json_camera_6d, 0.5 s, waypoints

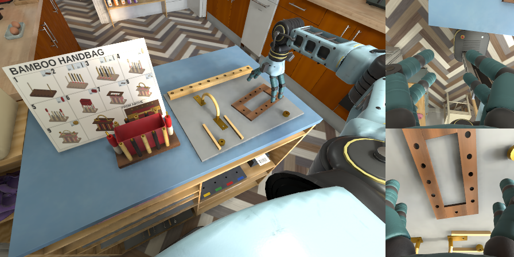R 293 -169 706, 0 59 80, 48 71 -52, 112, tips 18 -72 128, 19 72 127, -19 72 128, -19 -72 128. L -389 86 174, 0 59 81, 86 -41 30, 40, tips 19 28 131, 19 -28 131, -19 -28 131, -19 28 131. Base. Head -31 54. Camera 561, 0 -59 -81
{"right": {"position": [0.293, -0.169, 0.706], "rotation": [0.880, -0.383, 0.282, 0.475, 0.707, -0.523], "gripper": 0.112, "thumb": [0.018, -0.072, 0.128], "index": [0.019, 0.072, 0.127], "middle": [-0.019, 0.072, 0.128], "ring": [-0.019, -0.072, 0.128]}, "left": {"position": [-0.389, 0.086, 0.174], "rotation": [-0.512, -0.695, 0.505, 0.859, -0.412, 0.303], "gripper": 0.040, "thumb": [0.019, 0.028, 0.131], "index": [0.019, -0.028, 0.131], "middle": [-0.019, -0.028, 0.131], "ring": [-0.019, 0.028, 0.131]}, "base": [0.000, 0.000, 0.000], "head": [-0.535, 0.939]}

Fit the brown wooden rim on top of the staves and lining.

{"right": {"position": [0.292, -0.127, 0.764], "rotation": [0.777, -0.509, 0.370, 0.629, 0.627, -0.459], "gripper": 0.112, "thumb": [0.018, -0.072, 0.127], "index": [0.019, 0.073, 0.127], "middle": [-0.019, 0.072, 0.127], "ring": [-0.019, -0.072, 0.127]}, "left": {"position": [-0.388, 0.085, 0.174], "rotation": [-0.512, -0.694, 0.506, 0.859, -0.412, 0.304], "gripper": 0.040, "thumb": [0.019, 0.028, 0.131], "index": [0.019, -0.028, 0.132], "middle": [-0.019, -0.028, 0.132], "ring": [-0.019, 0.028, 0.132]}, "base": [0.000, 0.000, 0.000], "head": [-0.536, 0.939]}
